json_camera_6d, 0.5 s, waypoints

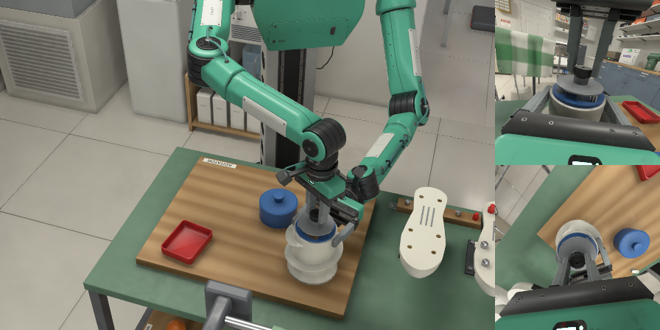R 155 108 1402, 1 76 64, -61 -51 61, 29. L 157 150 1441, -63 50 -59, -78 -40 49, 99. Base. Camera 1184, -1 -77 -64
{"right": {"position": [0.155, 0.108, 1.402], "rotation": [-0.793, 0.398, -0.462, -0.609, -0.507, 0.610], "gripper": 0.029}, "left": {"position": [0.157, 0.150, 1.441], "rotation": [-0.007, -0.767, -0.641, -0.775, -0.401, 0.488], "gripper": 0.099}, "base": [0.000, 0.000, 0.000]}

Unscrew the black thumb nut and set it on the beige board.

{"right": {"position": [0.155, 0.108, 1.402], "rotation": [0.249, 0.618, -0.746, -0.968, 0.171, -0.181], "gripper": 0.000}, "left": {"position": [0.157, 0.152, 1.442], "rotation": [-0.011, -0.764, -0.645, -0.773, -0.403, 0.490], "gripper": 0.080}, "base": [0.000, 0.000, 0.000]}
